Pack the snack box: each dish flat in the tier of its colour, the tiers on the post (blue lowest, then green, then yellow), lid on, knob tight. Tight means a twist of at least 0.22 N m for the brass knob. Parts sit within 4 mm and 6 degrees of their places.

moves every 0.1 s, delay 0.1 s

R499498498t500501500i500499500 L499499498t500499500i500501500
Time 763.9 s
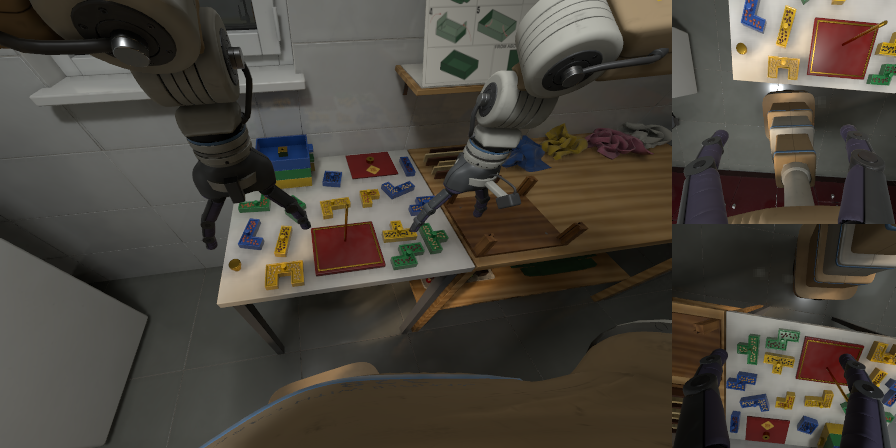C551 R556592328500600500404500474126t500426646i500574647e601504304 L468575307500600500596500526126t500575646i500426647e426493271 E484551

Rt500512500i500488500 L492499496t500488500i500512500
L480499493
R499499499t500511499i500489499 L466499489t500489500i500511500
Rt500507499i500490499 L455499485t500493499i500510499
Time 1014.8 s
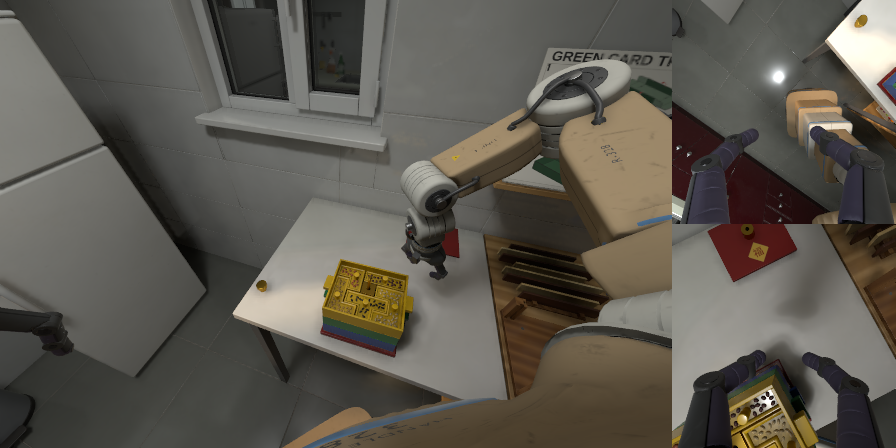C543 R557627344525594525566502425042t500471646i500529647e577525330 L404578273500600500590500543059t500538646i500462646e378502227 E474543

hold
R499498499
hold
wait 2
B502499502
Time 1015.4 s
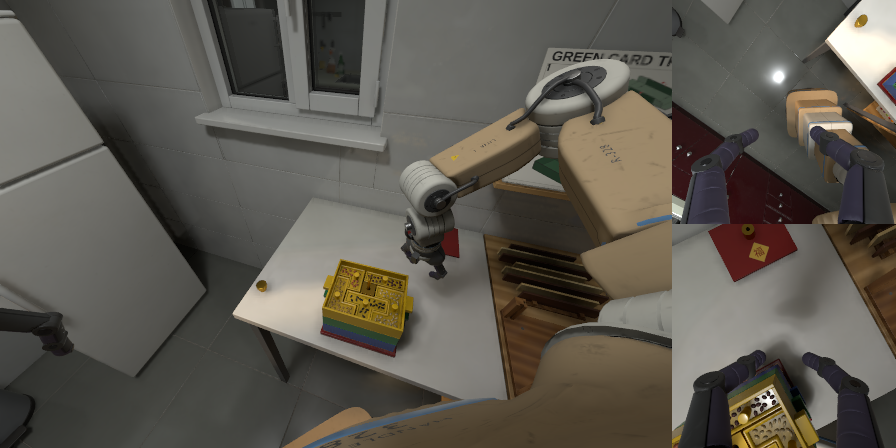C543 R556627344525594525566502425042t500471646i500529647e577525330 L404578273500600500590500543059t500538646i500462646e378502227 E474543

B508497508
B517494516
B526490524
B532488530
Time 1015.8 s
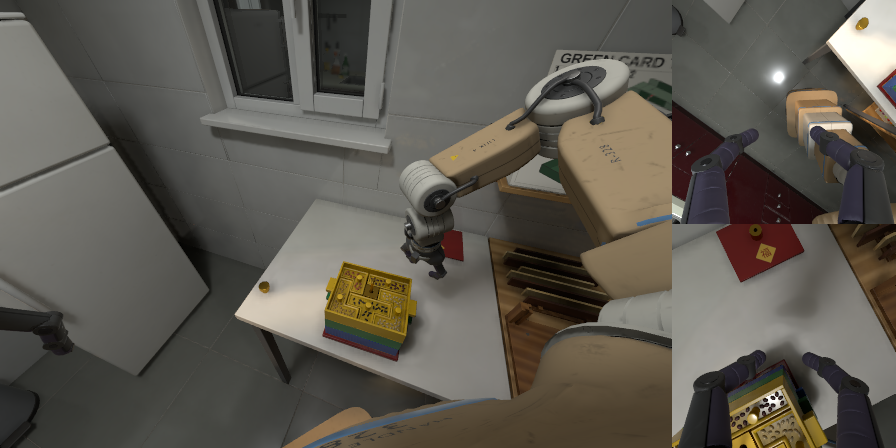C543 R556627345525593525566502425042t500471646i500529647e576526331 L403578274500600500590500543059t500538646i500462646e378502229 E474543

B537487534
B538487535
B536487533
B533488530
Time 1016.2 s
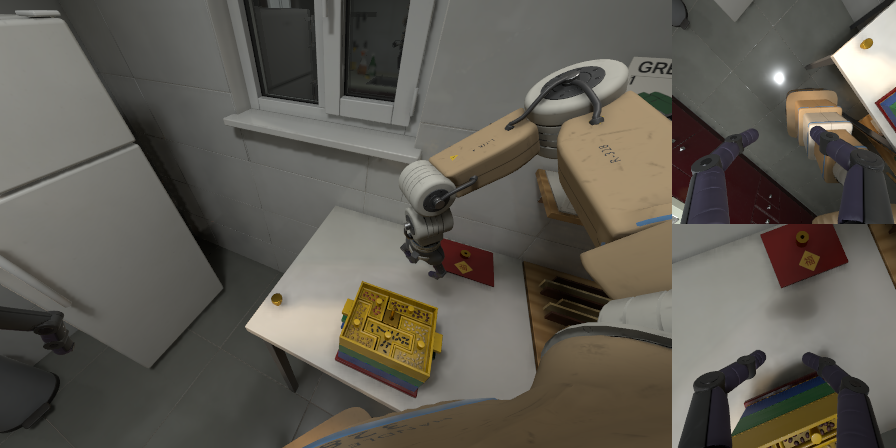C543 R556627344525594525566502425042t500471646i500529647e576525332 L404578273500600499590500543059t500538646i500462646e378502227 E474543

B527490525
B518493517
hold
R500498497
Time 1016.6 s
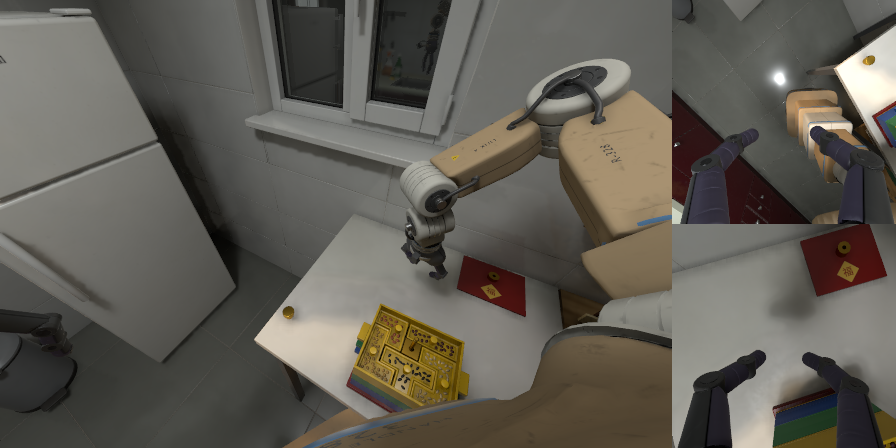C543 R557627343525594525566502425042t500471646i500529647e577525328 L404578273500600500590500543059t500538646i500462646e378502225 E474543

hold
hold
hold
hold
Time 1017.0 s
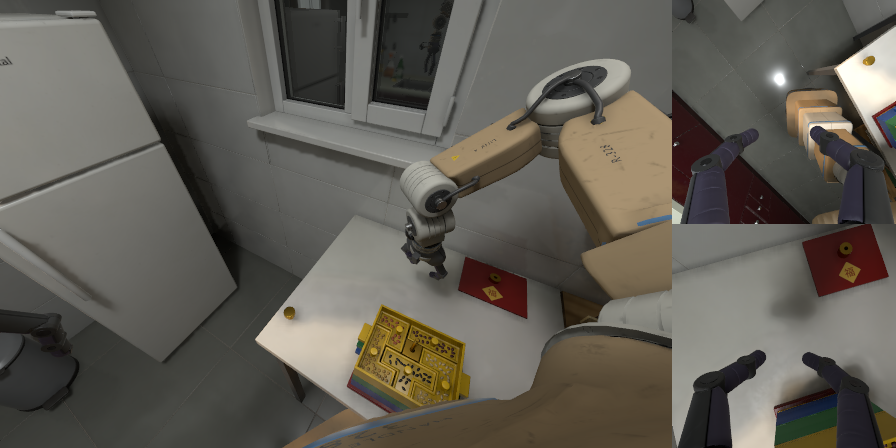C543 R556627344525593525566502425042t500471646i500529647e577525330 L404578273500600500590500543059t500538646i500462646e378502227 E474543

hold
hold
R509501500500506500500
R519505502499512500500
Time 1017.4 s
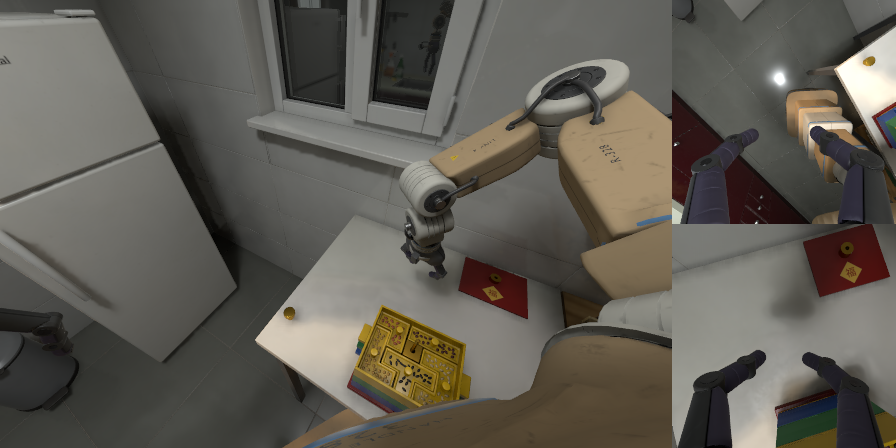C543 R556627344525594525566502425042t500471646i500529647e577525330 L404578273500600500590500543059t500538646i500462646e378502227 E474543

R531510505499515499500
R541514508500515497500
R549517509501514495500e523521495
R551518510502513495500e525523493
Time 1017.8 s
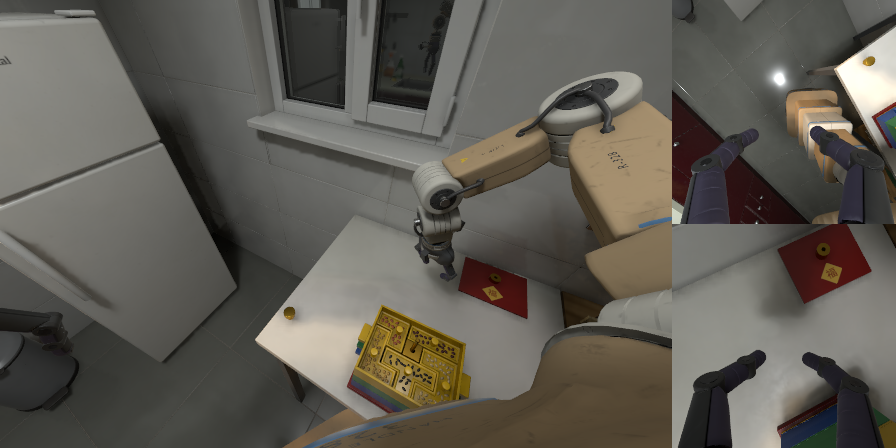C543 R569631346531593518550500414042t500471646i500529647e584529328 L404578273500600500590500543059t500538646i500462646e378502227 E474543

R553519510502512495500e525525492
R551519510502511494500e520524491
R551519510502511495500e517522491
R552519511503511495500e515521491
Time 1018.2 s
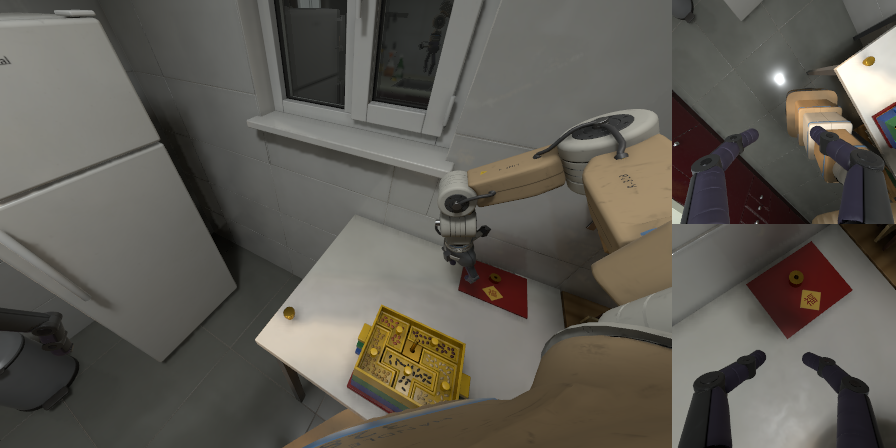C543 R594641352543590512531498405042t500471646i500529647e597542324 L404578273500600500590500543059t500538646i500462646e378502227 E474543

R552518511503512497500e514521490
R551518511503515499500e509521492
R550517510502518503500e504519495
R545516509501520506500
